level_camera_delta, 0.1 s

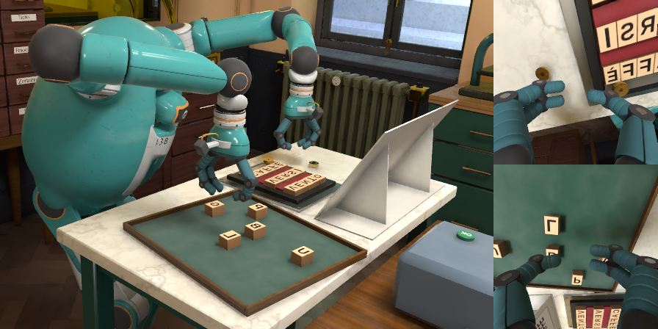R -15 439 1010, 0 100 0, -78 0 63, 38, tips 0 -28 129, 12 26 131, -12 26 131. L 157 464 1408, -1 100 0, -85 0 -53, 29, tips 0 24 130, 12 -22 130, -12 -23 130. Base. Camera 523, 2 34 94, 100 -6 0

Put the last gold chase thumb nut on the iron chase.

R500500500t500500500i500500500m500500500 L520500510501443500501t500500500i500500500m500500500 B500500500
